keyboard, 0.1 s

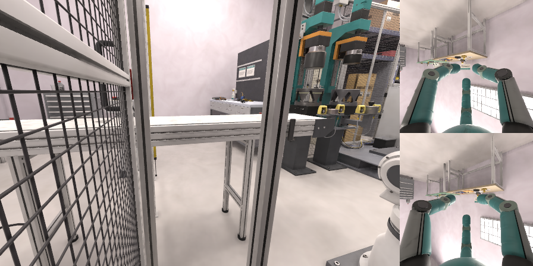R -1124 -85 -233, -78 53 34, -59 -42 -69, 48, tips 0 -32 146, 28 16 147, -27 16 146. L -1270 -85 -561, -77 53 34, -11 42 -90, 27, tips 0 22 147, 19 -11 147, -19 -11 147. Base. Camera 1014, 0 24 97, 100 -1 0

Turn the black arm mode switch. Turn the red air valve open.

R> a1 x1 L> a1 B 27 -6 -1.0
